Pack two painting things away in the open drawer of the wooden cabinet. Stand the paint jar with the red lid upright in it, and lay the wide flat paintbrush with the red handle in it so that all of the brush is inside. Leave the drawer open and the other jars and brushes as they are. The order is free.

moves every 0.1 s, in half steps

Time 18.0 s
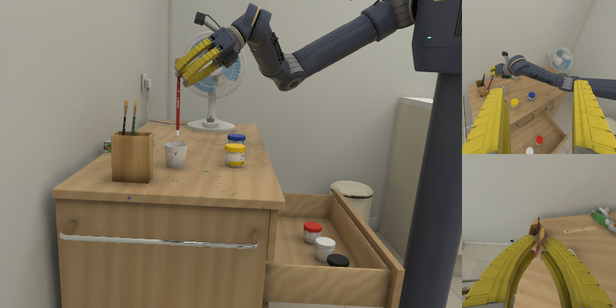C514 R472513483427559466495546589011e547508575 L571455482427525563557471577110e642501390

R601548521484520477500
R601546521484520477500e557574501
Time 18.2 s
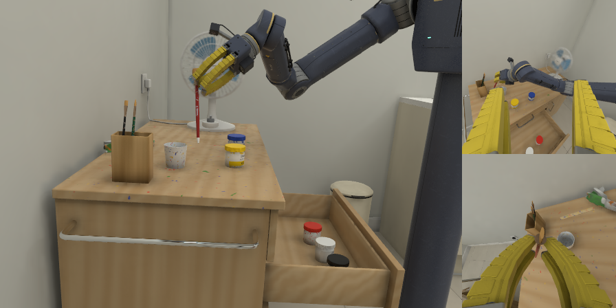C514 R483518485430563467505551586011e552515577 L571455482427525563557471577110e642501390

R601546521484520477500
R601548521484520477500
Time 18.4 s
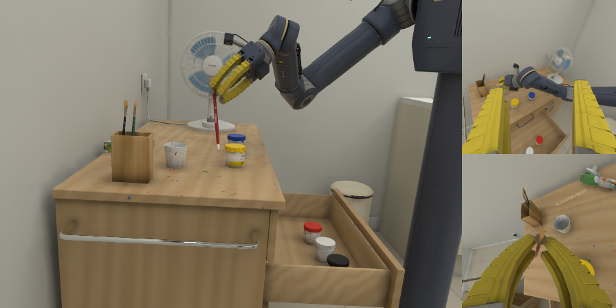C514 R494523487432566467516556581011e559523577 L571455482427525563557471577110e642501390

R601548521484520477500
R602546519484520477500
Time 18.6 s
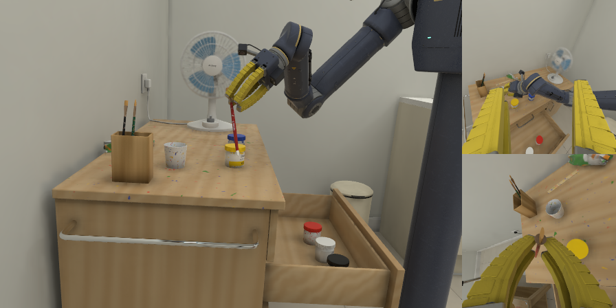C514 R505528489436569468526559576011e566531577 L571455482427525563557471577110e642501390

R602546519485520479500
R602548519486520477500
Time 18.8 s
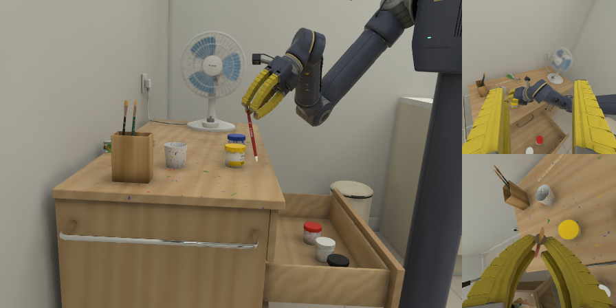C514 R516533491439572468536561570011e575538577 L571455482427525563557471577110e642501390

R601548521485520476500e597562487
R602548519484520477500
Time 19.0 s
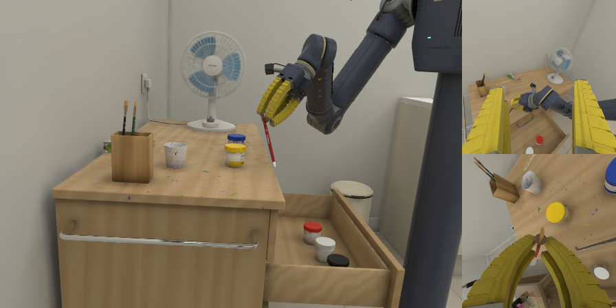C514 R527538494443575468546562563011e585544576 L571455482427525563557471577110e642501390

R602548519484520477500
R601552521485522476500
